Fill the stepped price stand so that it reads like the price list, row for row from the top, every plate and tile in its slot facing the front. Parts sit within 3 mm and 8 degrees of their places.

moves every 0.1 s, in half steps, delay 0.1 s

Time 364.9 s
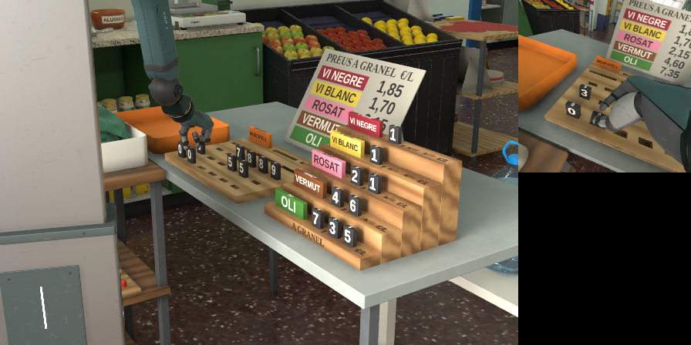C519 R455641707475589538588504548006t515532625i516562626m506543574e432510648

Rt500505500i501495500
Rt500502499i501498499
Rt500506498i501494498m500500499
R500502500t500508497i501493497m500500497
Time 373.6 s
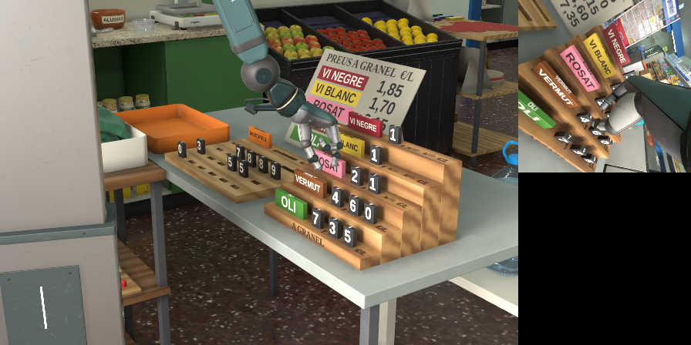C519 R533620607521595477585494553013t515527624i515566625m507542573e461492592

R443514598520502510500m499501501
R441514597520502510500
R441516597519504512500
R441516597519504512500
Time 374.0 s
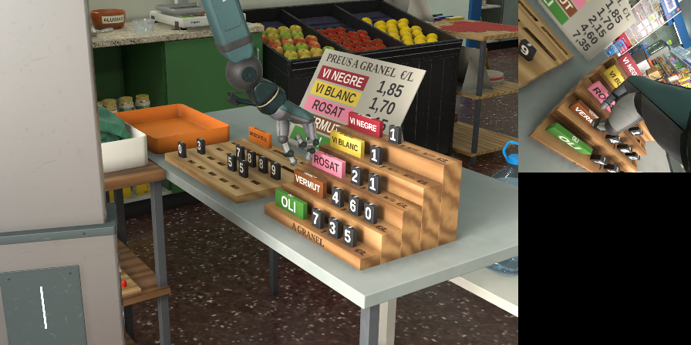C519 R523623624514598489586494550013t515527624i515566625m506543574e458492602

R441516597520502510500
R439516596518502509500
R439516596517502511500
R441516597517500511500
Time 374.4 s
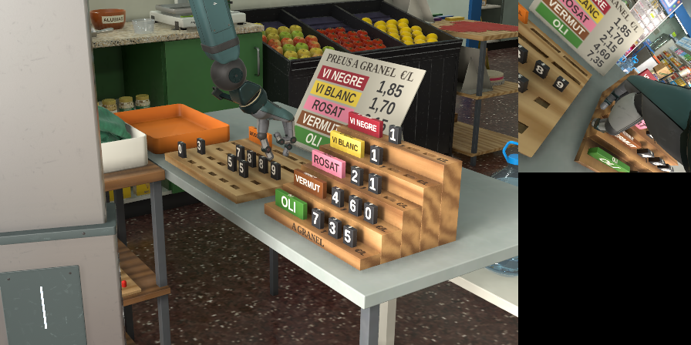C519 R509627646505600504588494547013t515527624i515566625m506543574e455494612

R441518597518500509500
R440522594518500509500
R446524584516500509500
R456526571511500509500
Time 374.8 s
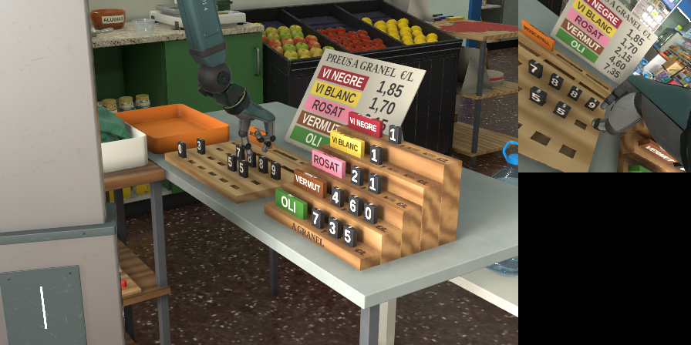C519 R497631666498599516589495546013t515527624i515566625m506543574e451498623

R470528548509500506500
R480526528506500502500
R490516513
hold
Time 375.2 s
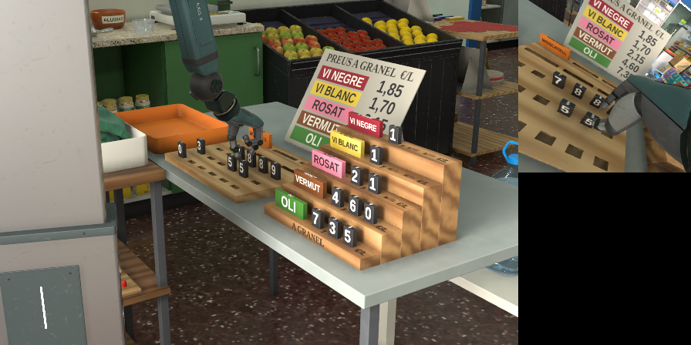C519 R490636676494597522589496546013t515527624i515566625m506543574e450503630

hold
hold
hold
R499512502t500504500i500496500
R497524501
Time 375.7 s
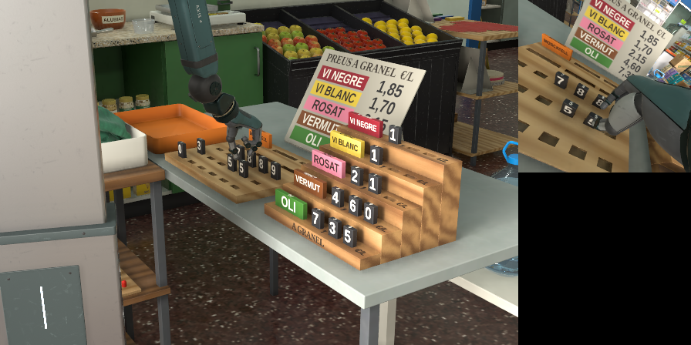C519 R490637677494597522589495546013t515527624i515566625m506543574e450504630

R498528499t500504500i500496500
R500522500t500504500i500496500
Ri500496500
R500504500t500503500i500496500
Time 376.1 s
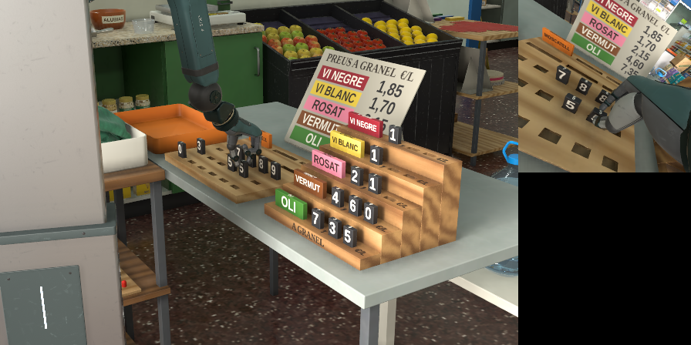C519 R489642677493597522589496546006t515532624i515562625m506543574e451508632

Rt500503500i501495500
Rt500504500i501495500
Rt500499500i500499500
Rt500504499i500496499m500500499
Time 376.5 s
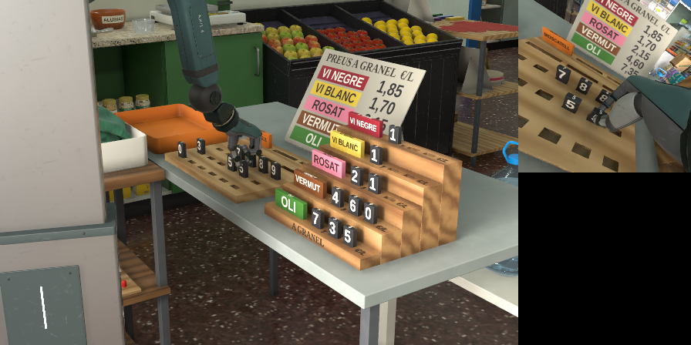C519 R490642677494597522589495546002t515534625i516558626m506543574e451509632

R501500498t501506498i501494497m501500497
R505496493t501507498
R507492488498500499500t501508498i501493498m500500497
R509492484498500499500m500500497
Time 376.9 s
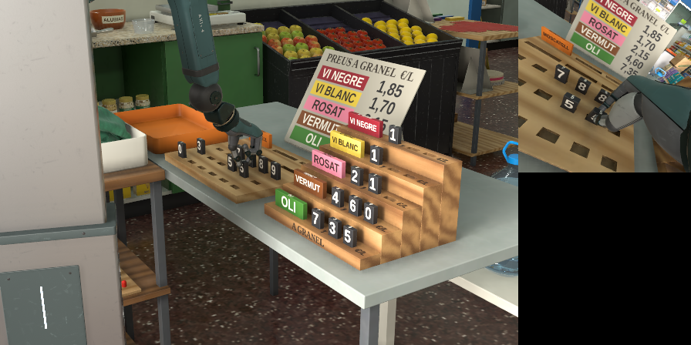C519 R490642676494597522589495546001t515534624i516557625m507543572e451508632

R511496485496500498500m500500497
R511500485t500507498m500500497
R511502485496500498500
R508506486m500500497
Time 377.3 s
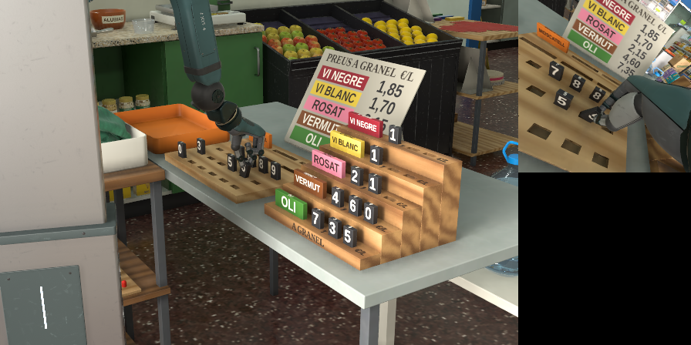C519 R492641673495598520589496546001t515535624i516557626m507544568e452507630

R506510491
R504502495
R503490499t501507498m500501498
R502474496
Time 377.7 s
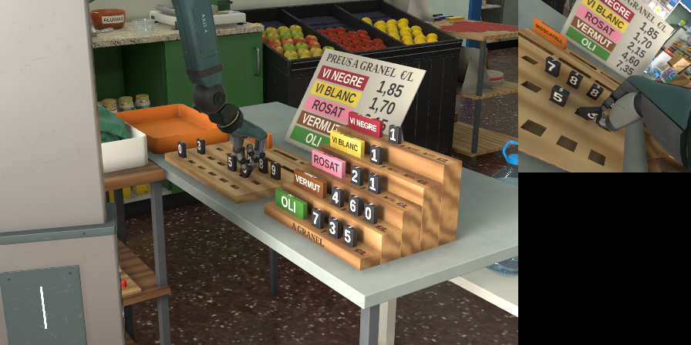C519 R493642672495598519589496546001t515535624i516557626m507544566e453508629

R502460494
R512440486497500497500
R522428472495500496500
R536426454491500494500
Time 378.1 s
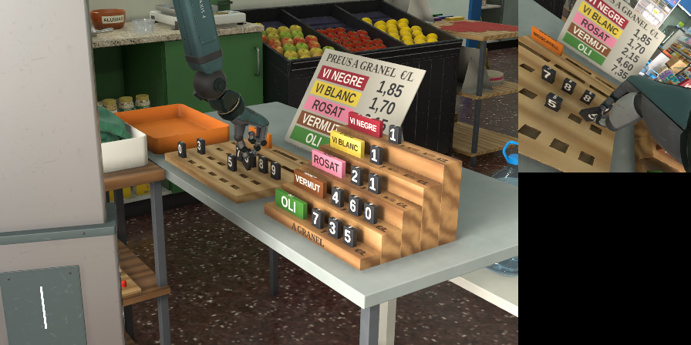C519 R495632670497598518589495546002t515535624i516557626m507545564e451501626

R550434436488500493500
R561448425484500491500
R568460418484500491500
R570470414484500491500
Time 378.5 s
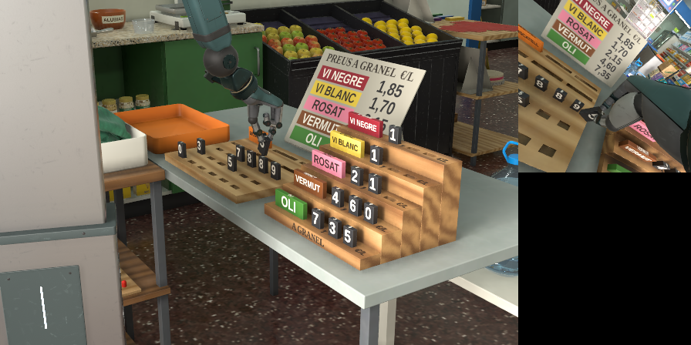C519 R505620656502600509588494546002t515535624i516557626m507545564e449490616

R570476412484500491500
R570478412484500491500
R571476410485500489500
R571476410485500489500
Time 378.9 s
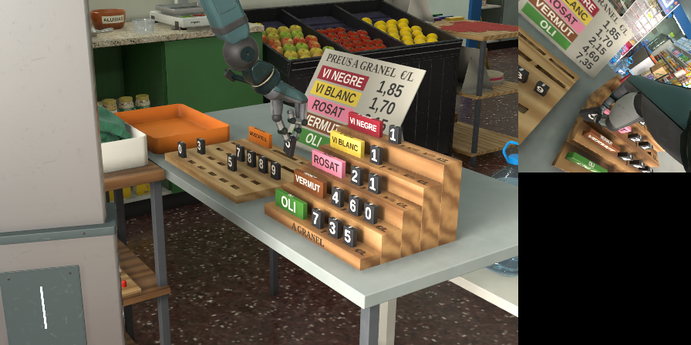C519 R520615638508600498588494547002t515535624i516557626m507545564e452487606

R571478410485500489500
R571478410484500491500
R569478409484500491500
R569476409485500489500
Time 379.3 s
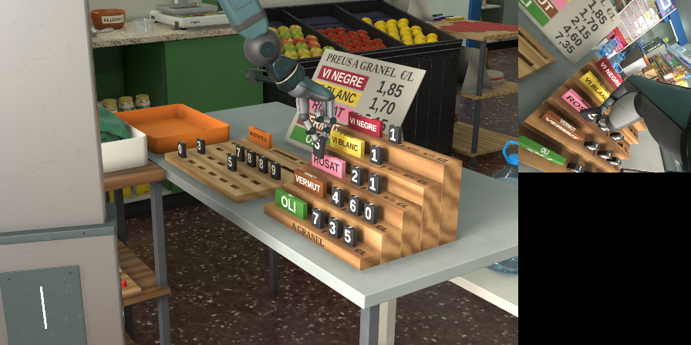C519 R535610620515598487588493548002t515535624i516557626m507545564e455487597

R569476411485500489500
R569480411483500489500
R570486412485500489500
R572500413485500489500
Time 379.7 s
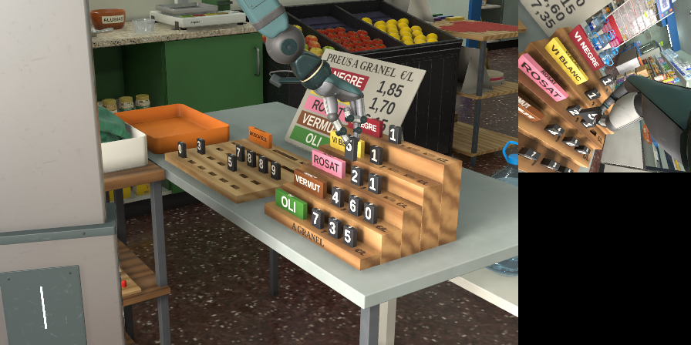C519 R549605602522595476587492549002t515535624i516557626m507545564e458488590

R569518420484500491500
R557542439488500493500
R542558461493500495500
R523556481497500497500
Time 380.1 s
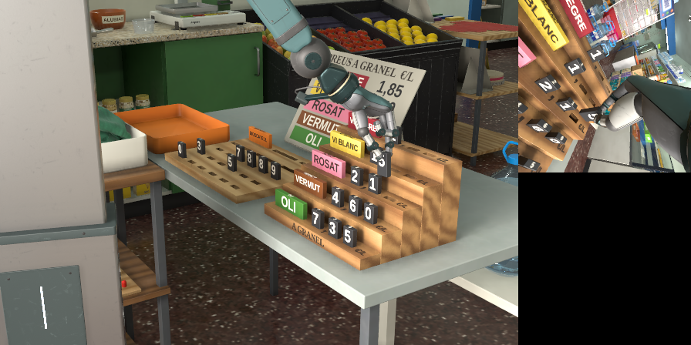C519 R562611587526591468587492549002t515535624i516557626m507545564e465496584

R511542494
R502522501
R499508502
R499502502
